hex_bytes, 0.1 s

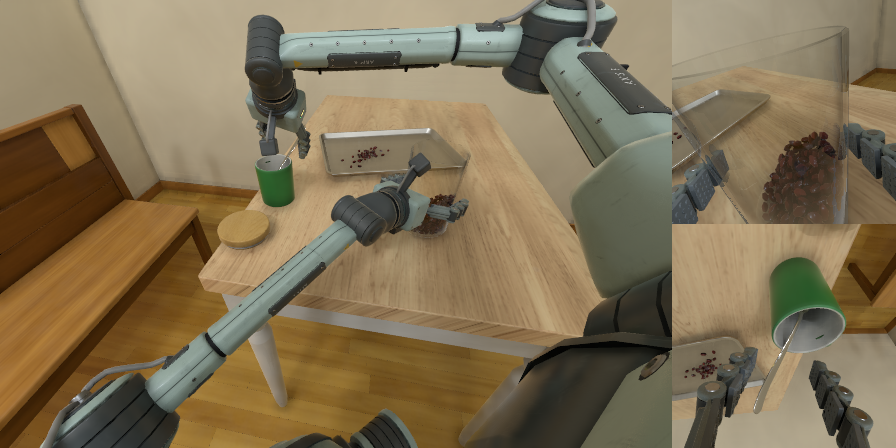R -104 255 562, -6 78 62, -95 -24 21, 60. L 195 314 477, 67 26 69, 72 0 -70, 116. Camera 385, 0 64 77, 100 0 0

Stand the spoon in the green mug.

7E980A74D8008008007C4802801752800800800000
